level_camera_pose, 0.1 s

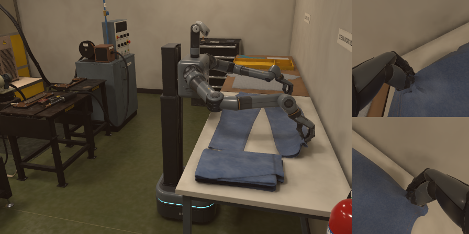R 640 687 1382, 0 100 0, 97 0 -26, 0, tips 17 46 121, 24 58 125, 6 57 124, -13 52 121. L 836 715 2185, 7 100 1, -99 7 -9, 0, tips 17 -43 121, 24 -57 124, 6 -54 124, -13 -51 121. Base. Camera 1590, -1 37 93, 100 2 0
R660672595500600500597500474000t500500500i500500500m500500500r500500500 L709679796507600501401507491000t500500500i500500500m500500500r500500500 B500500500

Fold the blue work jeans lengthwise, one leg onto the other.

R659671596500600501597500474000t504525486i498481492m500492496 L708675797506600501401506492000t504474487i498520491m500508496
